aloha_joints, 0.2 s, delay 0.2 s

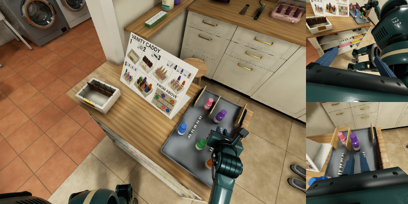R joints -35 34 62 115 -133 61 6, 293 -652 962, 67 -44 -59, -55 -83 -1, 17. L joints -1 69 45 128 -37 97 -25, 241 258 1183, 0 -81 -59, -99 -9 13, 110. Torso joints 406. Base. Camera 118 -336 1542, 53 -7 -84, -15 -99 -1
[-0.016, 1.208, 0.788, 2.241, -0.645, 1.691, -0.444, 1.00, -0.617, 0.592, 1.086, 2.013, -2.313, 1.064, 0.109, 0.16, 0.406, 0.000, 0.000, 0.000]

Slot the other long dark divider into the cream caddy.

[-0.016, 1.208, 0.787, 2.241, -0.646, 1.691, -0.445, 1.00, -0.598, 0.566, 1.148, 1.880, -2.391, 1.007, 0.110, 0.16, 0.406, 0.000, 0.000, 0.000]
